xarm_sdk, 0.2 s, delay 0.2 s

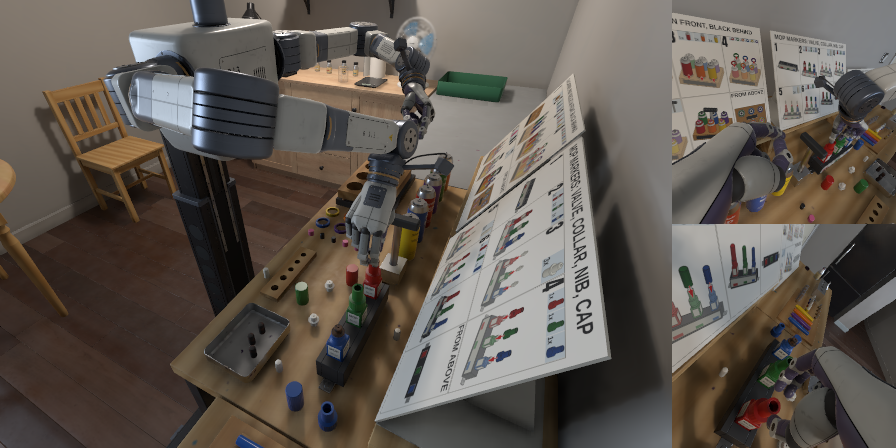R 521 -157 156, 0 0 -100, 3 -100 0, 27, tips 15 26 124, 23 67 125, 6 68 125, -10 40 66, -22 39 59. L 455 153 284, -26 -72 -64, -94 34 0, 0, tips 33 -78 95, 28 -110 121, 5 -40 64, -9 -38 59, -22 -37 55. Base. Camera 684 -634 601, -37 71 -60, 89 46 -1
right.set_servo_cartesian([520.6, -156.5, 156.0, 180.0, 0.0, 1.7])
right.set_gripper_position(236)
right.move_thumb(14.7, 26.1, 123.9)
right.move_index(23.3, 67.5, 125.2)
right.move_middle(6.4, 67.9, 124.8)
right.move_ring(-9.9, 39.9, 66.0)
right.move_little(-21.7, 39.1, 59.2)
left.set_servo_cartesian([455.3, 152.9, 284.3, -179.8, -50.0, -110.2])
left.set_gripper_position(0)
left.move_thumb(33.0, -78.1, 94.6)
left.move_index(28.4, -110.4, 121.4)
left.move_middle(5.3, -40.5, 64.2)
left.move_ring(-9.5, -37.8, 58.7)
left.move_little(-21.8, -37.2, 54.7)
base.move(0.0, 0.0, 0.0)

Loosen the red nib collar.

right.set_servo_cartesian([520.5, -156.1, 146.8, 179.9, -0.1, 1.6])
right.set_gripper_position(237)
right.move_thumb(14.9, 26.5, 123.9)
right.move_index(23.3, 67.4, 125.2)
right.move_middle(6.4, 67.1, 124.7)
right.move_ring(-9.9, 40.0, 66.1)
right.move_little(-21.3, 39.4, 58.8)
left.set_servo_cartesian([455.6, 153.5, 284.0, -179.8, -50.0, -110.2])
left.move_thumb(33.1, -78.1, 94.6)
left.move_index(28.4, -110.6, 121.2)
left.move_middle(5.4, -40.5, 64.2)
left.move_ring(-9.6, -37.5, 58.2)
left.move_little(-21.9, -37.1, 54.5)
base.move(0.0, 0.1, 0.0)
